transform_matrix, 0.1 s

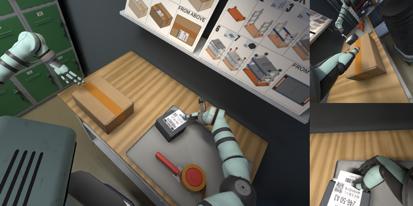R 655 -155 83, -15 74 -65, 69 -39 -61, 32, tips 13 17 104, 17 62 105, 3 62 105. L 447 433 163, 0 1 -100, -26 97 1, 24, tips 47 -87 63, 22 -119 84, 3 -129 86. Base. Camera 167 -157 793, 54 21 -82, 51 -86 11
right matrix: 0.707 0.691 -0.150 0.655 0.543 -0.395 0.741 -0.155 0.453 -0.606 -0.654 0.083; gripper: 0.032; thumb: 0.013 0.017 0.104; index: 0.017 0.062 0.105; middle: 0.003 0.062 0.105
left matrix: -0.967 -0.255 -0.005 0.447 -0.255 0.967 0.013 0.433 0.002 0.013 -1.000 0.163; gripper: 0.024; thumb: 0.047 -0.087 0.063; index: 0.022 -0.119 0.084; middle: 0.003 -0.129 0.086
base: 0.000 0.000 0.000

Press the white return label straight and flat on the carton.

right matrix: 0.706 0.692 -0.149 0.649 0.543 -0.394 0.742 -0.140 0.455 -0.605 -0.653 0.083
left matrix: -0.967 -0.255 -0.005 0.447 -0.255 0.967 0.013 0.433 0.001 0.014 -1.000 0.163; index: 0.022 -0.120 0.081
